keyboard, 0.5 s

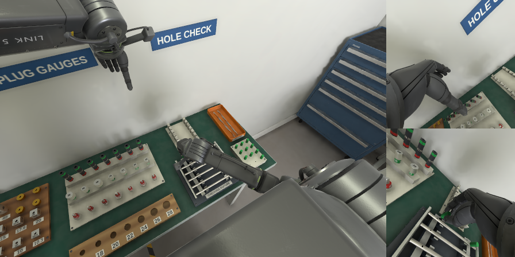R -41 647 367, 0 100 5, -50 -4 87, 5, tips 11 30 105, 19 48 105, 3 47 106, -8 34 55, -18 33 50. L -188 278 401, 0 100 0, 48 0 -88, 81, tips 13 10 103, 18 -89 104, 3 -90 105, -11 -90 102, -24 -88 86. Base. Head -29 52. Camera 1556, 0 79 62, 100 0 0

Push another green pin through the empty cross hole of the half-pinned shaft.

R> a1 f3 l1 x5
